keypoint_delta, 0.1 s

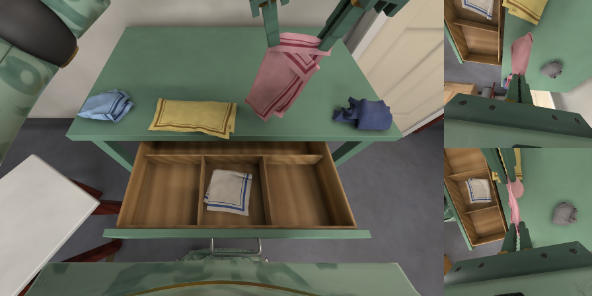R 188 168 323, -19 98 12, 0 -12 99, 8. L 92 163 326, 38 92 9, 1 -10 99, 3. Base. Head 0 60. Camera 1186, 0 87 50, 100 0 0

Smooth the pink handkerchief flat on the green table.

R514510538501498522501495513 L515510537501495516501497525
